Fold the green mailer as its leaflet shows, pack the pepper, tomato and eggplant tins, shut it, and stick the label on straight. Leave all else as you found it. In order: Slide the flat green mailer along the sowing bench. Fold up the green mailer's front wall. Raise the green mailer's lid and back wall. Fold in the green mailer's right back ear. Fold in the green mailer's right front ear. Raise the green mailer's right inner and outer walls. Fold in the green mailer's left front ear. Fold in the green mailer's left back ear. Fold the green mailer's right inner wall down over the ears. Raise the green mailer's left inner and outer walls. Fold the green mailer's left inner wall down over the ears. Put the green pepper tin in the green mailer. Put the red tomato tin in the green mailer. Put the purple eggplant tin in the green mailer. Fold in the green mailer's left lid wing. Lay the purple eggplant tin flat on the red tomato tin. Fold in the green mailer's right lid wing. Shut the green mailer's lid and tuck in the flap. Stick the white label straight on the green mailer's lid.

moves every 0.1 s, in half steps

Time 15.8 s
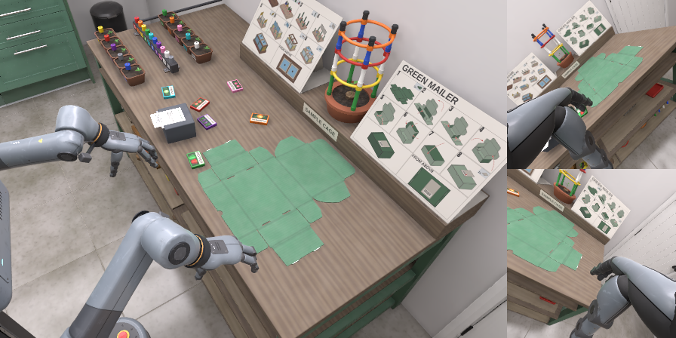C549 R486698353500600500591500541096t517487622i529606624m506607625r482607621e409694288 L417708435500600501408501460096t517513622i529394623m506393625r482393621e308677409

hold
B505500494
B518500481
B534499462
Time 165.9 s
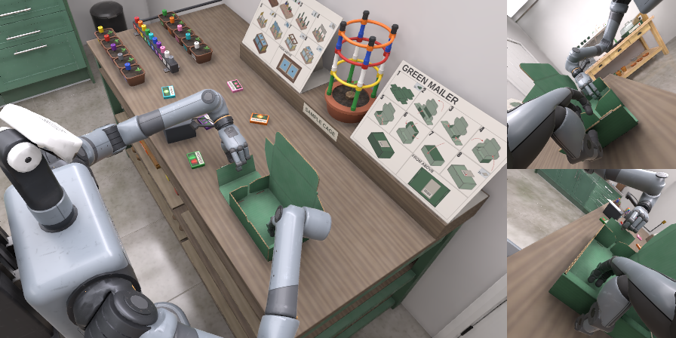C549 R525747398505600494447507584065t517504623i527584624m506587624r487541563e508706300 L489737462521592468451538578016t519475606i526427609m506456575r487460567e390711464

R497520503t500502500m500501501r500500502 L475546544t499505503
Ri500502501 L484560529503500503500t499504502
L491564522t499502499
R499520498 L495550516
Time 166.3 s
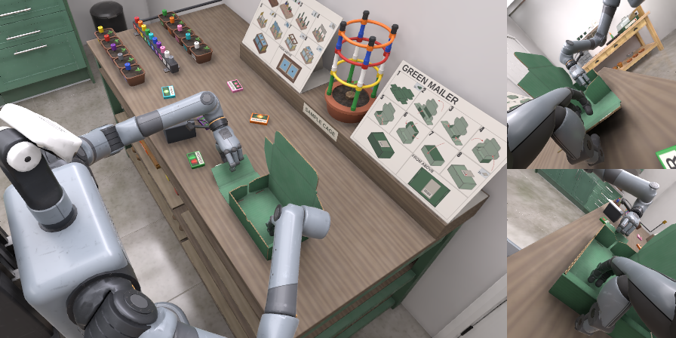C549 R524747399505600494447507584065t517504623i527583624m506587624r487541564e508706300 L484748469519594471450535579021t518480609i526427609m506456575r487460567e389712464

Rt500501500r500499501 Le500498500
L501506504
Lt499502500
hold
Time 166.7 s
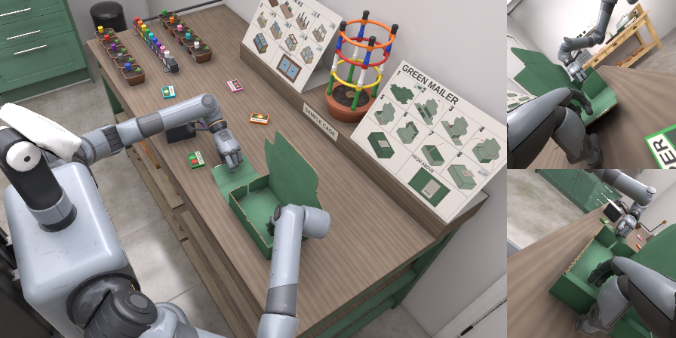C549 R524747399505600494447507584065t517504623i527583625m506587624r487540565e508706300 L484750470519594471450534580021t518479608i526427609m506456575r487460567e389711464

L508506493
L518506477
L525498468t500501500
L523486469495502497500
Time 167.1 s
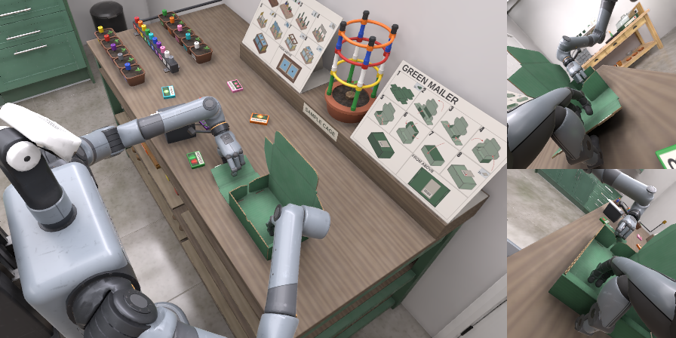C549 R524747399505600494447507584065t517504623i527583625m506587624r487540565e508706300 L486750466519594472450534580023t517481608i526427609m506456575r487460567e390712463

L519472475492502496500
L515462482492500496500t500499500
L513458487492500496500
L511456488495500497500
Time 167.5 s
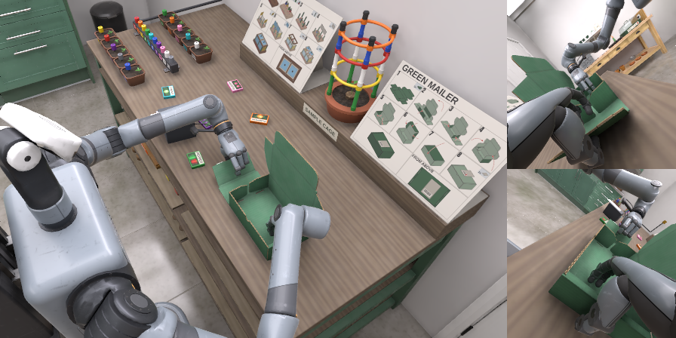C549 R524747399505600494447507584065t517504623i527583625m506587624r487540565e508706300 L489742461521592467451539578023t517481608i526427609m506456575r487460567e391712463

L514454485494500496500
L516450480492500494500
L520450472490500497500
L527452461493500498500t500498499
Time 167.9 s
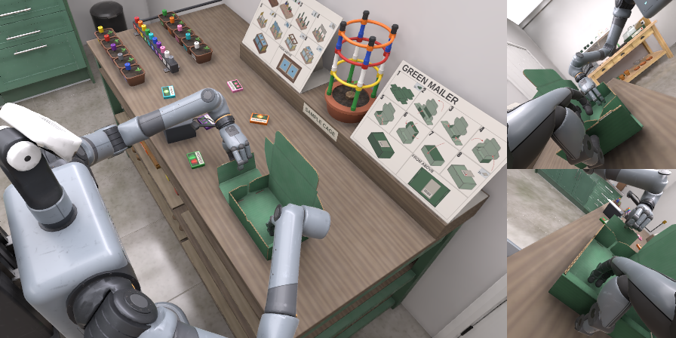C549 R524747399505600494447507584065t517504623i527583625m506587624r487540565e508706300 L492731456524590462453545576023t517481608i526427609m506456575r487460567e392712463

L533458455495500497500
L536464450e518496502
L536472445
L538480443
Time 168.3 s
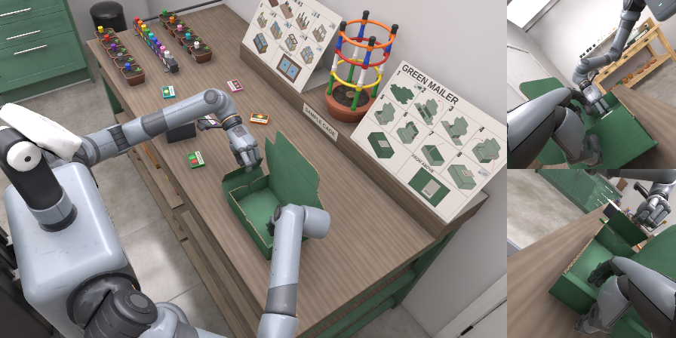C549 R524747399505600494447507584065t517504623i527583625m506587624r487540565e508706300 L499723445525588461453547575022t517480607i526427609m506456575r487460567e396711464

L540492442
L540502444
L536512445
L534522450500500500500t501500501
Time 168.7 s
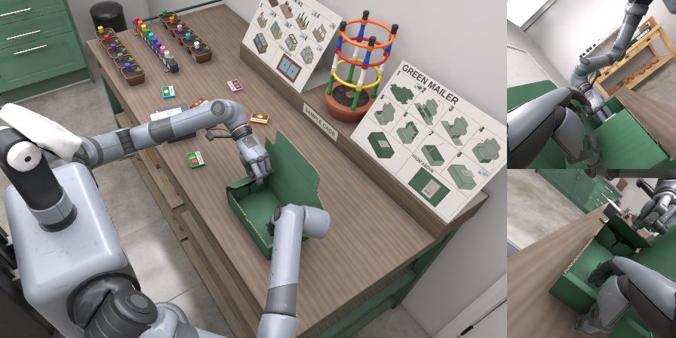C549 R524747399505600494447507584065t517504623i527583625m506587624r487540565e508706300 L507722433525588460453547575022t517480607i526427609m506456575r487460567e402713461

L529534461503500503500
L521546474508500506500
L512556485513500508500
L505560496521500512500
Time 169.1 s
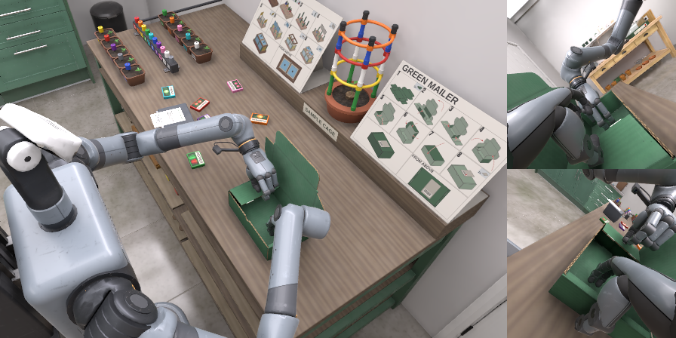C549 R524747399505600494447508584065t517504623i527583625m506587624r487540565e508706300 L511731426521591466452540578022t518480608i526427609m506456575r487460567e406714459

L500534506516500509500
L495482516501500502500
L487442525497500499500t499501500
L483434531505500503500
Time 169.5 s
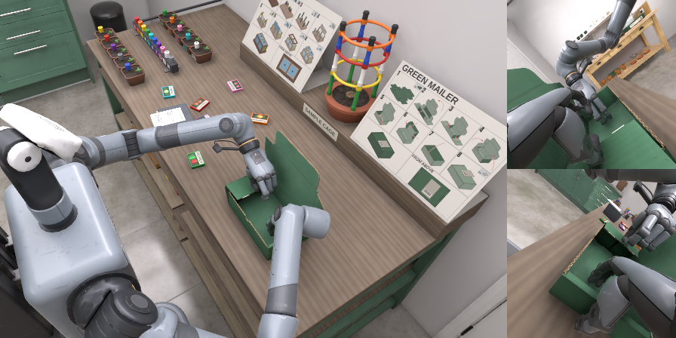C549 R524747399505600494447507584065t517504623i527583625m506587624r487540565e508706300 L509729429518594471450534580022t518480608i526427609m506456575r487460567e406711461

L475440544508500506500
L463448559
L452456571498500501500
L447462579492500496500e454480520
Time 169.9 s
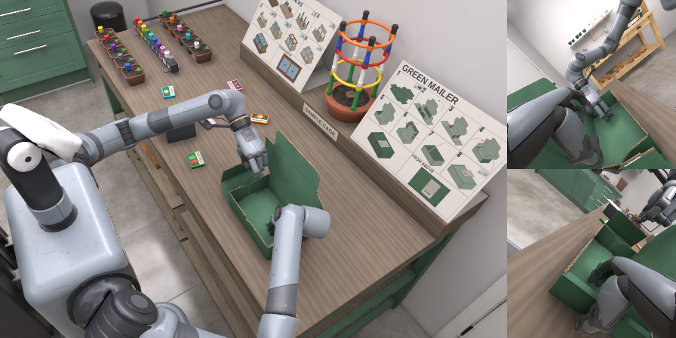C549 R524747399505600494447507584065t517504623i527583625m506587624r487540565e508706300 L501717440516595475450530581022t517481608i526427609m506456575r487460567e401706466

L445466582490500495500
L445466582489500493500
L459474565492500494500
L481490532
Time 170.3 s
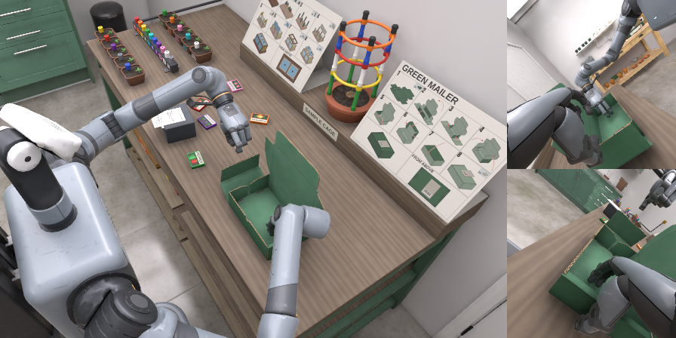C549 R524747399505600494447508584065t517504623i527583625m506587624r487540565e508706300 L490709456521593469451538579022t517481608i526427609m506456575r487460567e392703469

L499500509
hold
hold
Lt500500501i500499502m500500501
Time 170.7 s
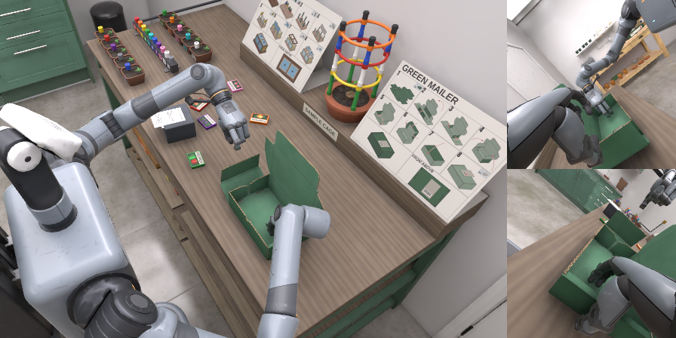C549 R524747399505600494447507584065t517503623i527583625m506587624r487540565e508706300 L489709457521593468451538579022t517481608i526427609m506456575r487460567e392703469

Lt500505508i500492510m500499512
Lt500516514i501480515m500490531
Lt500527512i502474511m500462545
Lt500524506i502481504m500441535
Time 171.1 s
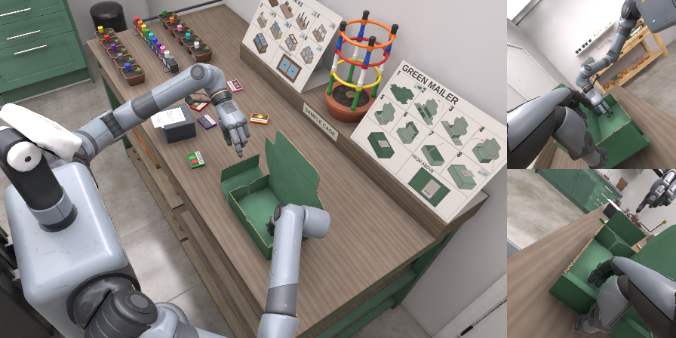C549 R524747399505600494447507584065t517503623i527583625m506587624r487540565e508706300 L489709457521593468451538579068t517502623i528402625m506433618r487460567e392703469

Lt500515500m500457516
Li500496499m500475501
Lt500503499i500496499m500489499
hold
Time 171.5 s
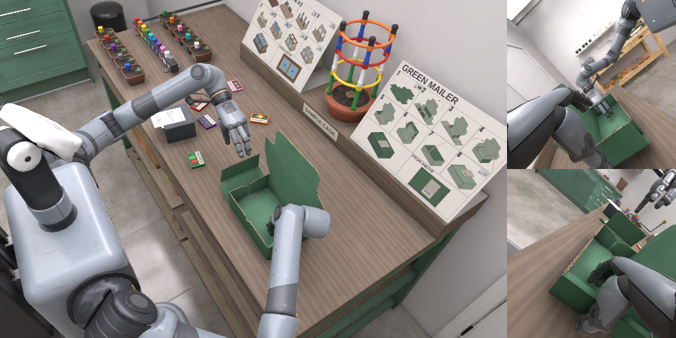C549 R524747399505600494447507584065t517503623i527583625m506587624r487540565e508706300 L489709457521593468451538579096t517512622i529394623m506395625r487460567e392703469

hold
hold
Lm500499500
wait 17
L489528525490500495500t500490502i500503501m500503500
L474554547482500489500t500485502i499509502m500509500
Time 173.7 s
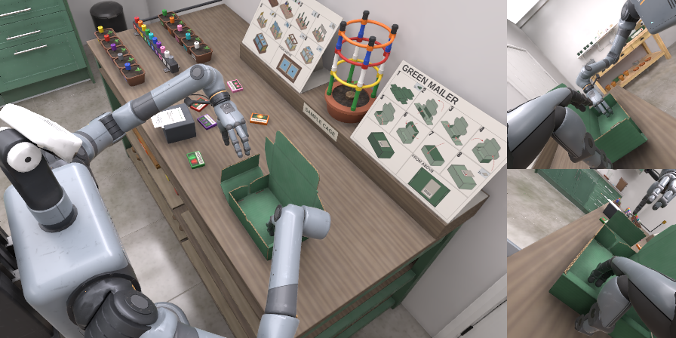C549 R524747399505600494447507584065t517504623i527584625m506587624r487540565e508706300 L488712460523591464452542577095t517507623i529396624m506395625r487460567e391704469

L466566556477500489500t500484501i499511501m500512500
L467566553479500488500t500488500i499512500m500512500
L476568546479500488500t500495500i499510500m500512500
L482568534482500489500t500494500i499511500m500512500
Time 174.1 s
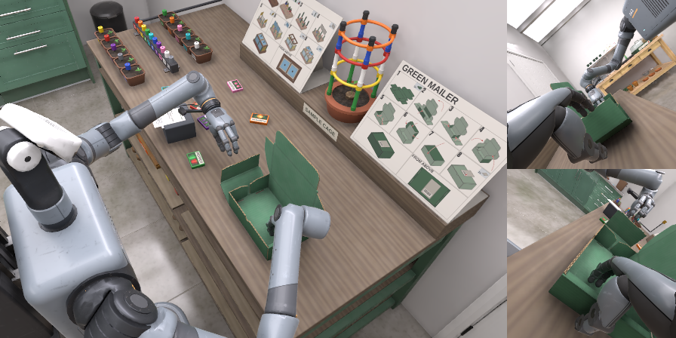C549 R524747399505600494447507584065t517504623i527583625m506587624r487540565e508706300 L481726470531581450457559569066t517493624i527411625m506411625r487460567e387711464

L500564506489500493500t500489500i500502500m500502500
L519556476496500499500t500497500i500500499m500501500
L531534456i500500499m500501500e507514489
L537510447t501493499i500506500m500507499r500500499e504510492
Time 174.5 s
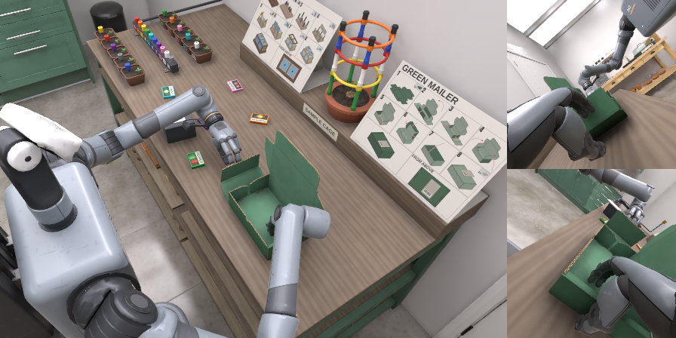C549 R524747399505600494447507584065t517504623i527583625m506587624r487540565e508706300 L485735463532579447458562566057t517488624i527414624m506415625r487460567e389715461

L539500447t500501500i500503501m500502500r500500501
L538500445m500501500r500500501
L538498445
L538498445i500501500
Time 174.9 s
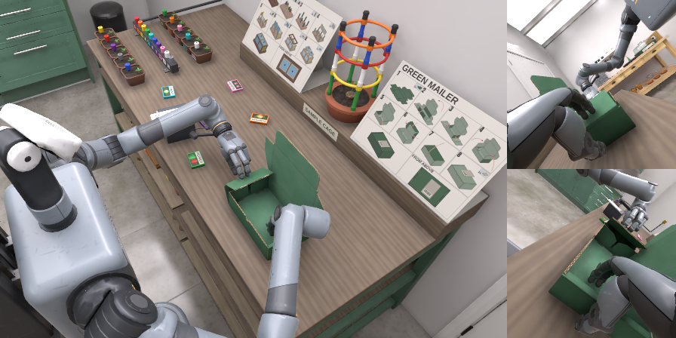C549 R524747399505600494447508584065t517504623i527583625m506587624r487540565e508706300 L492734451532579448458562567055t517489624i527416625m506417624r487460567e391718459

L539496447503500501500t500501500
L538496449505500503500
L533496455508500506500
L527500461514500510500
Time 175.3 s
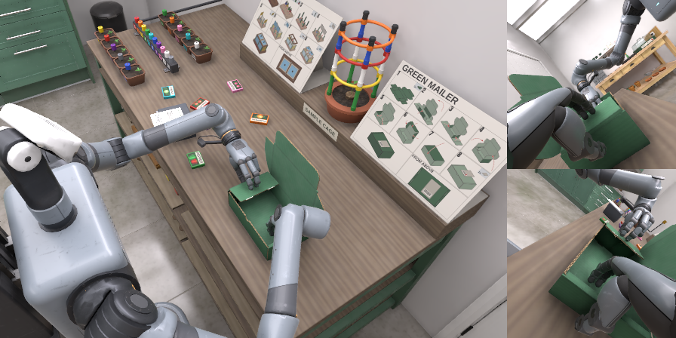C549 R524747399505600494447508584065t517504623i527583625m506587624r487540565e508706300 L500733440530582451456557570055t517489624i527417625m506417624r487460567e395719457

L518504477522500514500
L509508490527500516500
L507510496527500518500
L507510496530500519500
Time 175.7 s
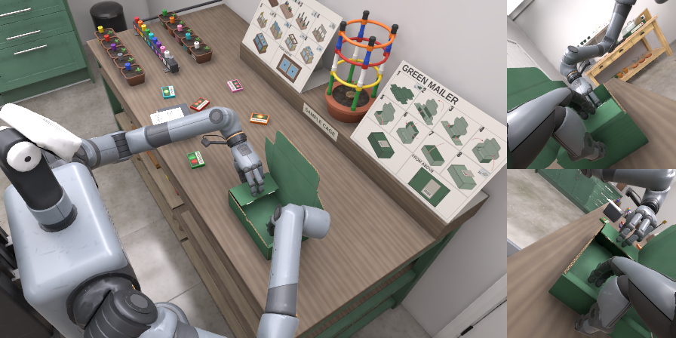C549 R524747399505600494447508584065t517504623i527583625m506587624r487540565e508706300 L501735438519593469450537579055t517489624i527417625m506417624r487460567e397715461

L506512494530500519500m500499501
L506512494530500519500e521468518
L507512496530500519500
L508512497530500519500
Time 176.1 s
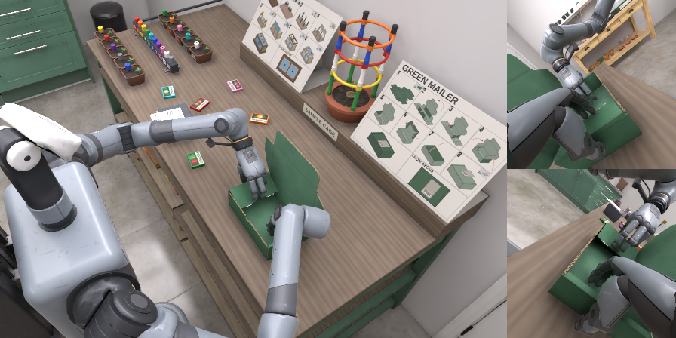C549 R524747399505600494447508584065t517504623i527583625m506587624r487540565e508706300 L501737438505599491447511584056t517489624i527417625m506416625r487460567e402708464

L506514494530500519500m500501500
L505514496530500519500
L501516504525500517500
L498516511519500513500m500501499
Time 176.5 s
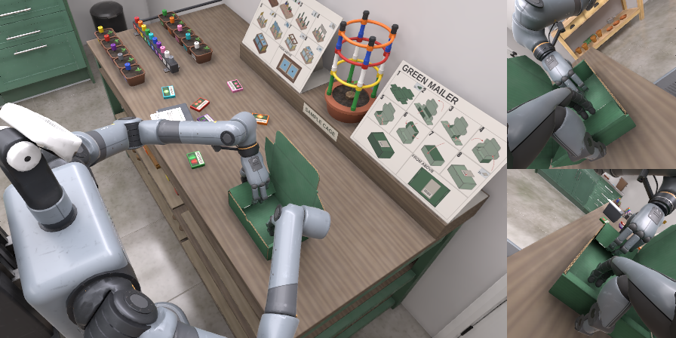C549 R524747399505600494447507584065t517504623i527583625m506587624r487540565e508706300 L501739438492599511447487584055t517489624i527417625m506417625r487460567e409704465

L497512510511500507500
hold
Li500500499
hold
L501504504502500499500t500497500i500499500
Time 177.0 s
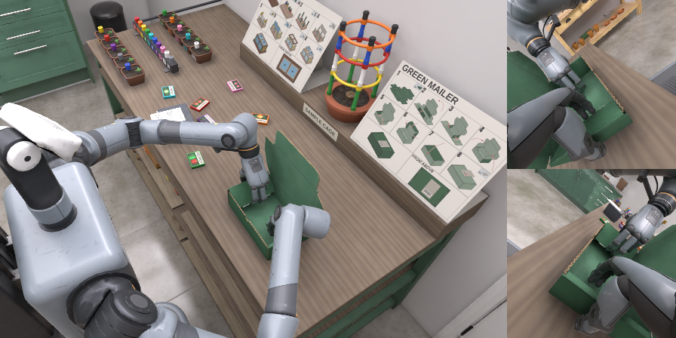C549 R524747399505600494447507584065t517504623i527583625m506587624r487540565e508706300 L501740439491599514447483583056t517489624i527417624m506417624r487460567e410703466

L496510508505500490500t500495500
L493514511508500480500
L491514511511500475500t500496500m500500501
L491512511513500475500t500496500
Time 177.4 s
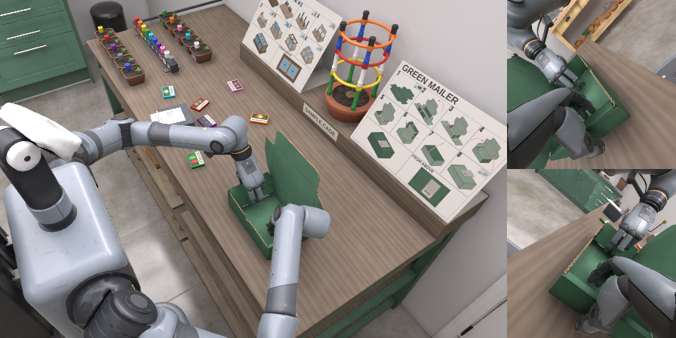C549 R524747399505600494447508584065t517504623i527583625m506587624r487540565e508706300 L499742440505598521445486582052t517484624i527415625m506416625r487460567e402705466

L492510509511500477500
L496510506513500481500t500497500i500501500
L497510505511500483500t500497500r500500499
L498510507507500489500t500497500i500501500
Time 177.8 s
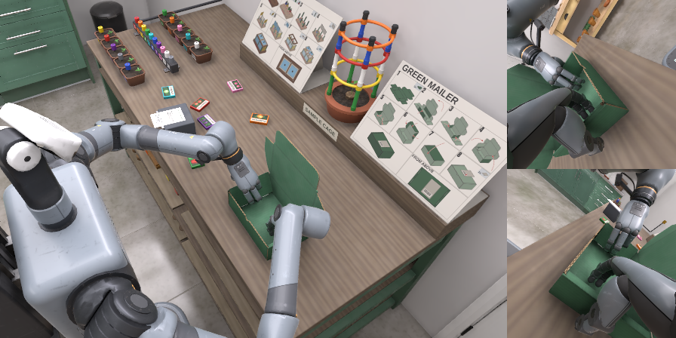C549 R524747399505600494447507584065t517504623i527584625m506587624r487540565e508706300 L499743441519594528444487582048t517480624i527415625m506417625r487459567e394707466

L498508507504500494500t500497500
Ri500502500 Lt500497500
Lt500497500i500501500
Lt500497500
Lt500497500
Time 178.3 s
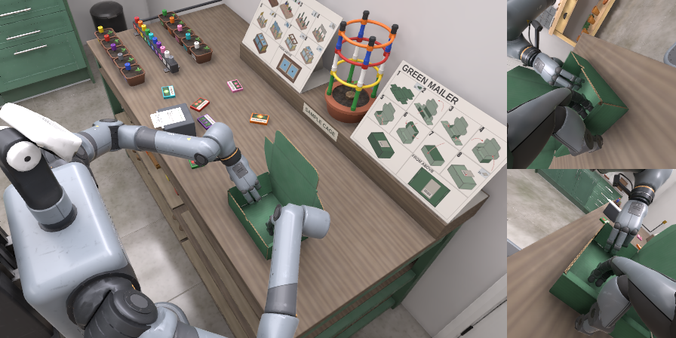C549 R524747399505600494447508584065t517504623i527584624m506588624r487540565e508706300 L499743441521593530444487581043t517476624i527414625m506417625r487459567e392707466

Lt500497500i500501500
Lt500497500
Lt500497500
Li500500501m500510499
Lt503482497m500506502
Lt505472491i500501500m500501500
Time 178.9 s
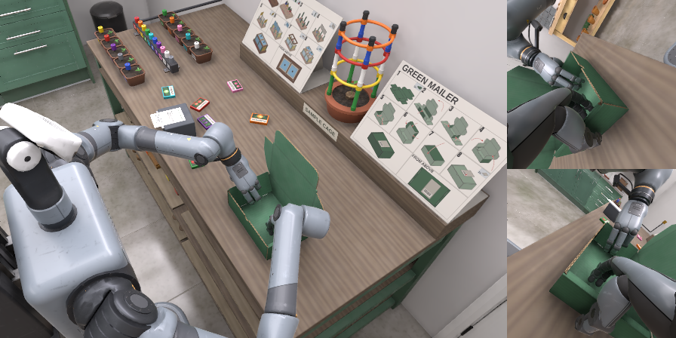C549 R524747399505600494447508584066t517504623i527585624m506588624r487540565e508706300 L498743441521593530444487581035t518469623i527414625m506420626r487459566e392707466

Lt505473490i499512500m500509500
Lt506472488i499506502m500512498r500501500
L503506503496498501500t506472486i499513499m500512497
Li499513499m500508497
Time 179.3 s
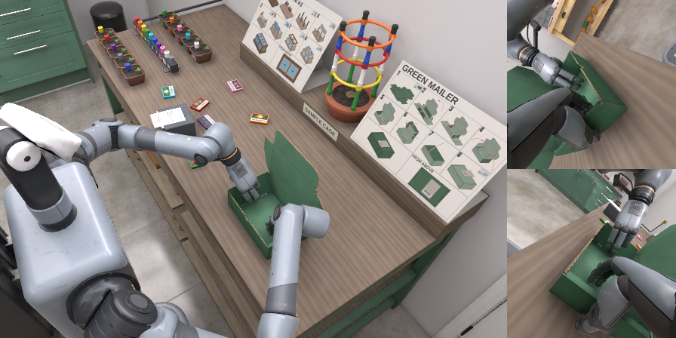C549 R524747399505600494447508584066t517504623i527585624m506588624r487540565e508706300 L498743441521593531444486582027t518465623i527420626m506423626r487458567e392707466

Lt505472486m500506498
L501506502i499508499m500503499
hold
hold
L501504504489500499500t498499499
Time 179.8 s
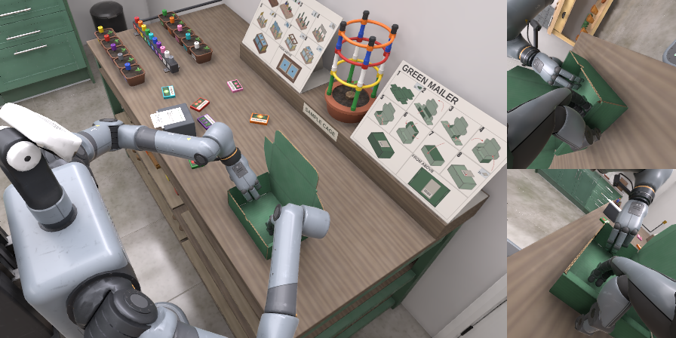C549 R524747399505600494447508584066t517504623i527585624m506588624r487540565e508706300 L498743442521593531444486581024t519465623i526422626m506425625r487458567e392707466

L500504506480504496500t500488495i499514497m500509497r500501499
L499504509473506490500t502475490i498519496m500513496r500500497
L498506511470508485500t503469487i499517496m500511497
L496510512469510483500t503469486i499513497m500507498r500500498
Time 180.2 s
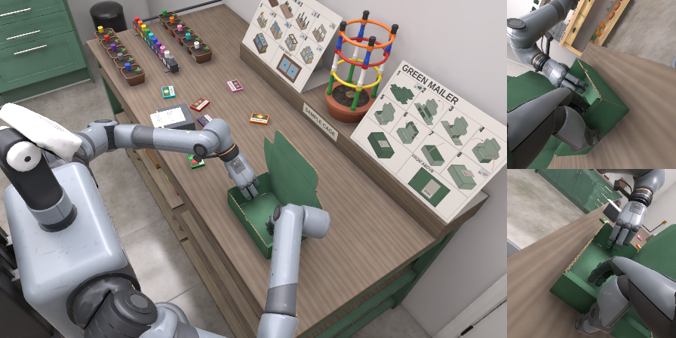C549 R524747399505600494447507584066t517504623i527585624m506589624r487540565e508706300 L498743442529594515448502585017t518466623i526430624m506433623r487456563e388708466

L499512509470510485500t503470486i499512497m500506498r500499498
L502516506480504490500m500507498r500500498
L501520504t503472487r500500499
L503524501494500502500t503473488r500501499
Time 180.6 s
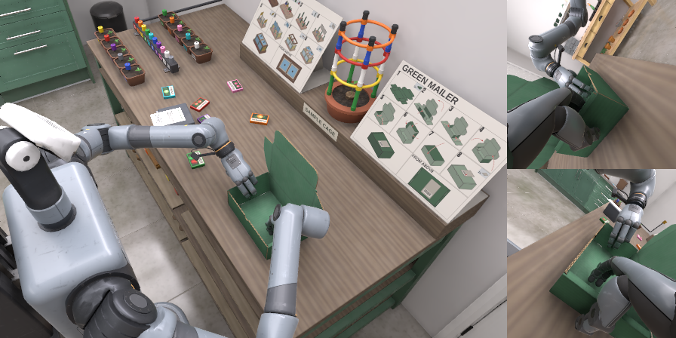C549 R524747399505600494447508584066t517504623i527585624m506588624r487540565e508706300 L498743442538592503453517587015t518463622i526430625m506432623r486454561e384710464

L503528501m500508497
Lt502474488i499514496m500509496
hold
hold
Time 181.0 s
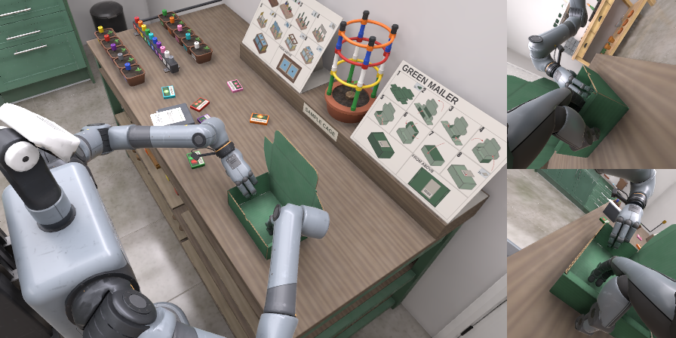C549 R524747399505600494447508584066t517504623i527585624m506588624r487540565e508706300 L498743442538592503453517587015t518463622i526431624m506433623r486454561e384710464

hold
L504528499506494511500
L505528496519490519500
L507528496522488522500
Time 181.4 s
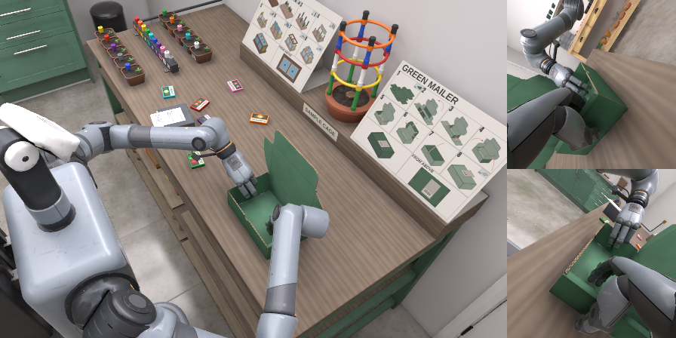C549 R524747399506600494447508584066t517504623i527585624m506588624r487540565e508706300 L498743442533594512449506586012t518463622i525433624m506435622r486454560e386708466

L506528494522488522500m500507498r500501499
L508528491524488521500t503476489r500501499
L508526491526486521500m500504499r500501499
L509524490526486521500r500501499
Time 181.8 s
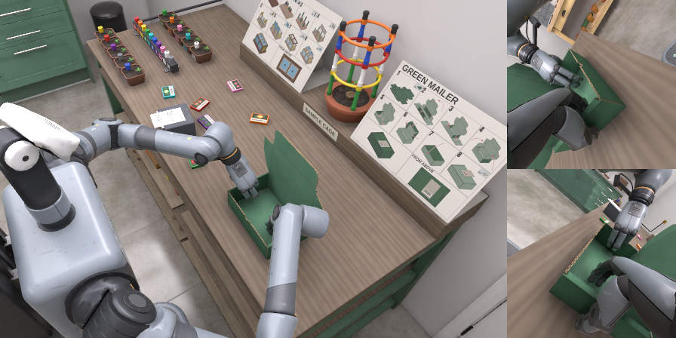C549 R524747399506600494447508584065t517504623i527584624m506588624r487540565e508706300 L498744443518592534442482579005t517460621i525439622m506439621r486456557e394706467

R503522495 L511522488524490519500r500501499
L509520490513494514500
hold
L503516497
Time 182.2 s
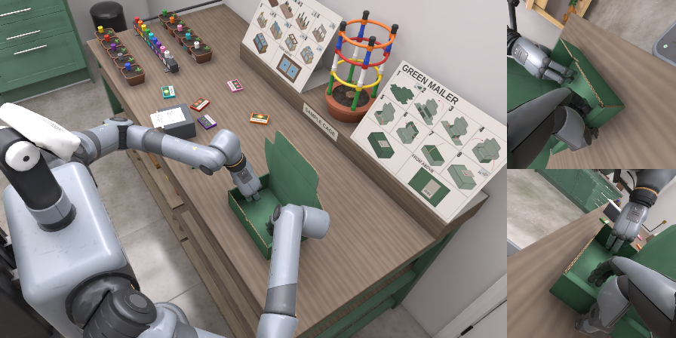C549 R524747399505600494447508584065t517504623i527584624m506588624r487540565e508706300 L498744442508589545440468573005t516461621i525440622m506439621r486457556e400706466

L503516497499500503500
hold
L503514497496500501500
L502510499486504496500
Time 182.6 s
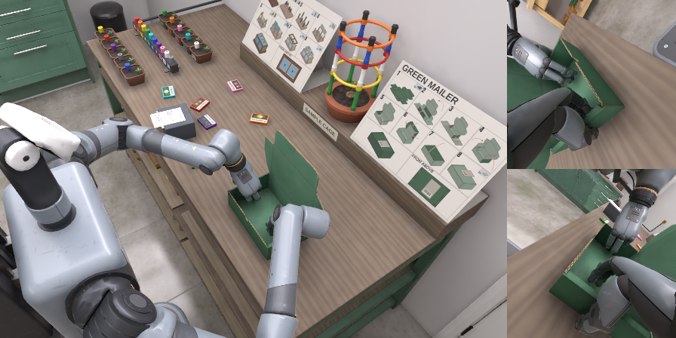C549 R524747399505600494447508584065t517504623i527584624m506588624r487540565e508706300 L498744442509589545440469574005t516461621i525440622m506438621r486457556e399706466

L501504502475510489500
R501520497 L499498503471512484500t505475489i499507498m500505498
L497494505468512481500
L498496507468512481500t504474488
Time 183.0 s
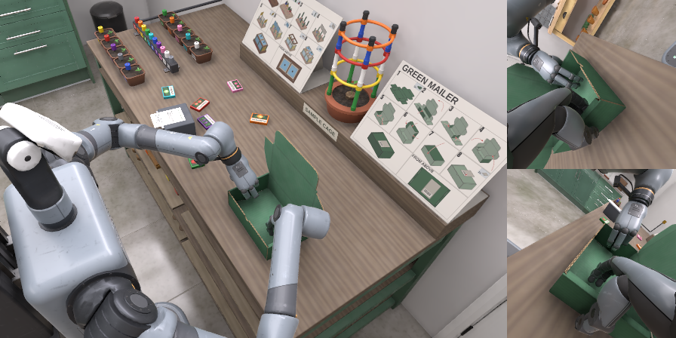C549 R524747399505600494447507584065t517504623i527584624m506588624r487540565e508706300 L498744442521594526444490583004t517461622i525440622m506440621r486456557e391706467

L500500506468512481500m500504499
R501520497 L500504506469510483500t503473488i499508498m500505499
L499506509469508483500t503472487
L500512506480504490500
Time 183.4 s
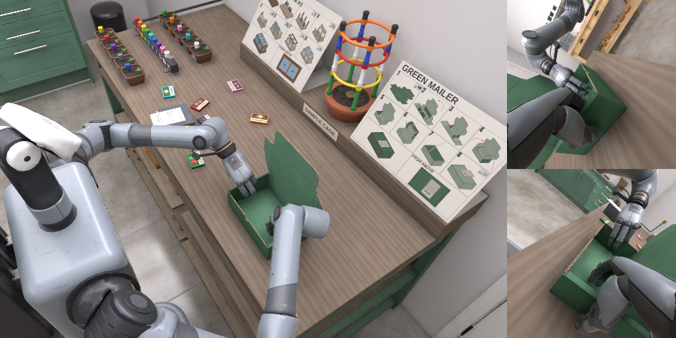C549 R524747399505600494447508584065t517504623i527584624m506588624r487540565e508706300 L498743442535593505452514587004t517461623i525441623m506440622r486455558e384708465

L501516504
L503522503r500501499
L503526503
hold
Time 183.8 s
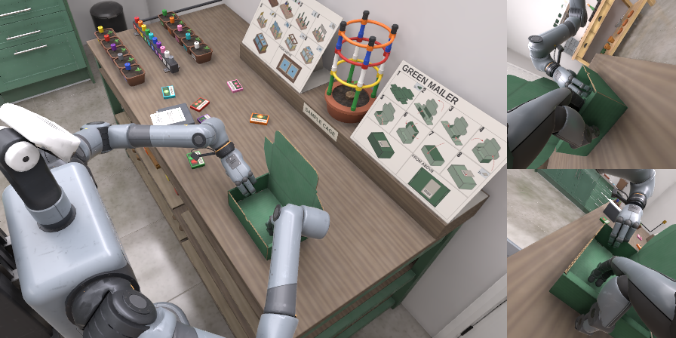C549 R524747399505600494447508584065t517504623i527584624m506588624r487540565e508706300 L498743442538592503453517587004t517461623i525441623m506440622r486455558e384709465

Lt504472487m500506497
L503526503495500504500
hold
hold
L504530501494498506500
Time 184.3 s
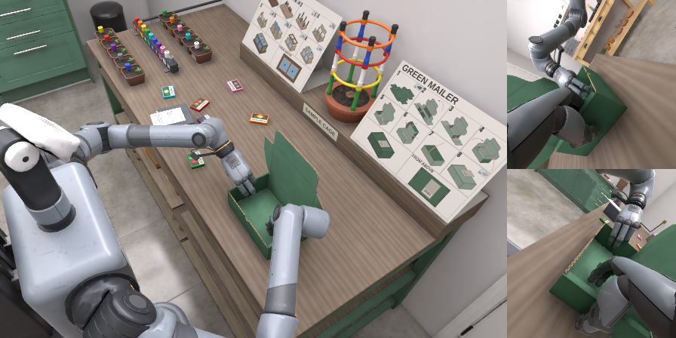C549 R524747399505600494447508584065t517504623i527584624m506588624r487540565e508706300 L498743442538592502454517587004t518461623i525441623m506440622r486455558e384709465

L506532498494498508500
L508534497505494515500
L507534496518490523500
R503522497 L508536493524488526500
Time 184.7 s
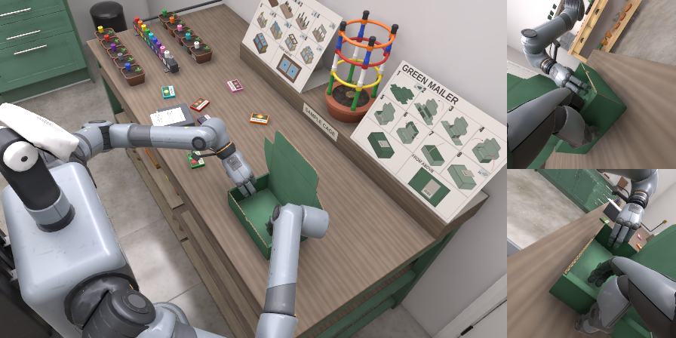C549 R524747399506600494447508584065t517504623i527584624m506587624r487540565e508706300 L498743442532594511449507586004t517461623i525440623m506440622r486456557e386708466

L510536492523488524500r500501499
L509534495515492518500t504473487
hold
Lm500505498
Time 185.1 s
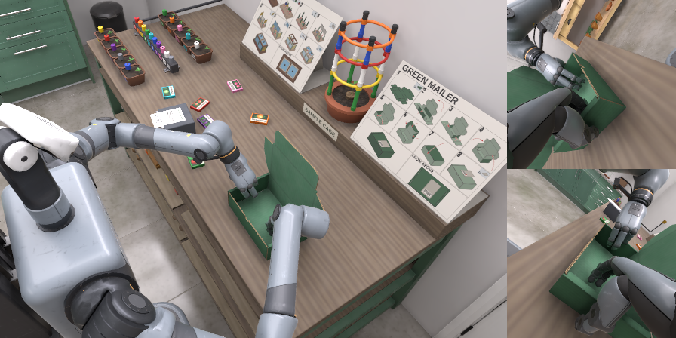C549 R524747399506600494447508584065t517504623i527584624m506588624r487540565e508706300 L498744442523594525445492583003t516461623i525441623m506440621r486457555e391706467

L506532498
L506530498t504475489i500506498m500504499
L506518498494500502500t503480492i500504499m500501500
L508506497489502499500t503483494i500502500m500500501
R502522499 L506502500481506494500t503485495i500501500m500499501
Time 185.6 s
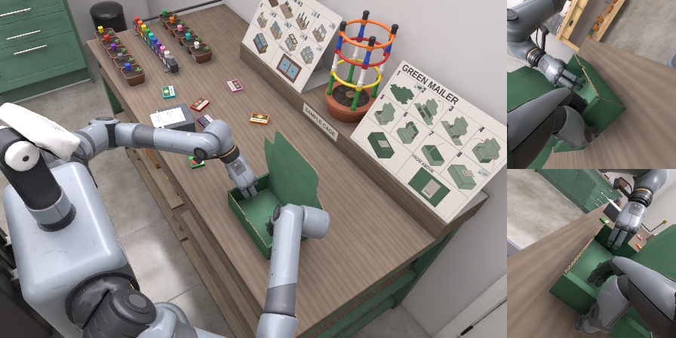C549 R524747399505600494447508584065t517504623i527584624m506587624r487540565e508706300 L498743442524595521445495583005t516461623i525440623m506439622r486457556e390706467

L504500501475510487500t502487496i500501500
L503500501471512484500t502488495i500500499m500499500
L503502501471510484500t502489496
L504502499482506489500
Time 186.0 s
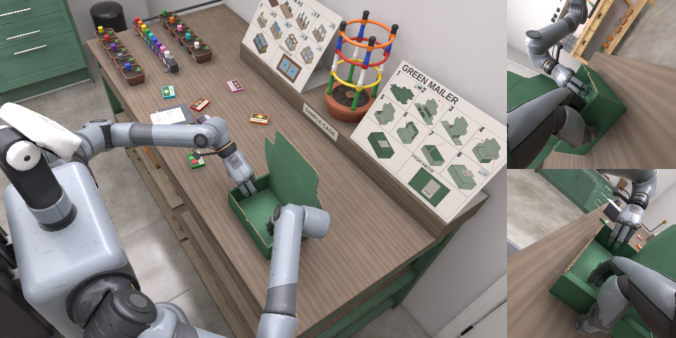C549 R524747399505600494447508584065t517504623i527584624m506587624r487540565e508706300 L498743442534594502452516586007t516462623i525439623m506438622r486457556e385708466

L506502498t501490497i500500501m500499501
hold
Li500501500
Lt501487496i500503499m500501500r500501501
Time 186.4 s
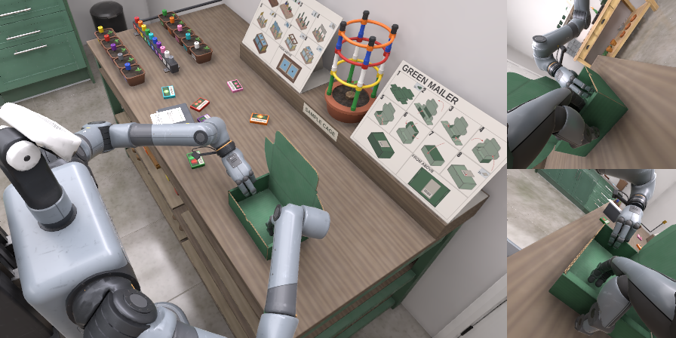C549 R524747399505600494447508584065t517504623i527584624m506587624r487540565e508706300 L498743442536593499453519586008t517462623i525438624m506437623r486457556e384709465

Lt503478491i499507497m500505497
L505502496t504472487i499510496m500509496
Lt504472486
Lt504471486i499511496m500508497
L507510496r500500499
L507518496
